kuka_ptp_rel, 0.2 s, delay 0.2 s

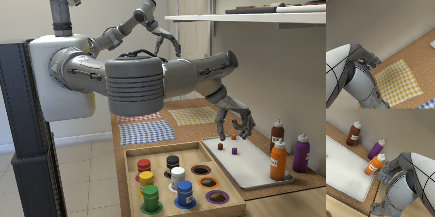R joints 45 88 -44 119 -117 63 -125, 543 -355 197, 0 1 -100, 100 -8 0, 51, tips 13 17 134, 26 85 135, 7 85 135, -11 43 72. L joints 55 79 -19 121 -103 95 -131, 513 291 373, 0 0 -100, -100 0 0, 104, tips 9 10 133, 25 -112 135, 7 -113 135, -11 -113 131. Torso joints 733. Base. Camera 135 -1095 568, 23 92 -32, 97 -26 -4

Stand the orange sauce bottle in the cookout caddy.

R: PTP_REL {A1 1.01, A2 -1.87, A3 -0.24, A4 -2.48, A5 -0.05, A6 0.71, A7 -1.26}
R: GRIP(51.5)
